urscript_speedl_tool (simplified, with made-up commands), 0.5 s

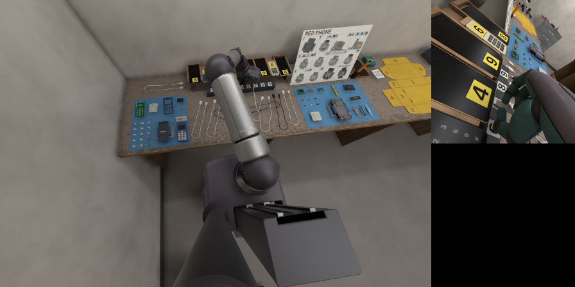R 241 721 706, 16 99 0, 99 -16 4, 1, tips 19 35 106, 19 57 107, 7 45 63, -10 42 56, -22 41 51. Base. Camera 793, 0 93 36, 100 0 0

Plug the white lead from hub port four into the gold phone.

speedl(in_tool([0.009, -0.001, -0.001, -0.02, 0.01, 0.00]), a=5)
rq_move(255)
set_thumb([0.000, 0.000, 0.000])
set_index([0.000, 0.000, 0.000])
set_middle([0.000, 0.000, 0.000])
set_ring([0.000, 0.000, 0.000])
set_little([0.000, 0.000, 0.000])
set_base([0.000, 0.000, 0.000])
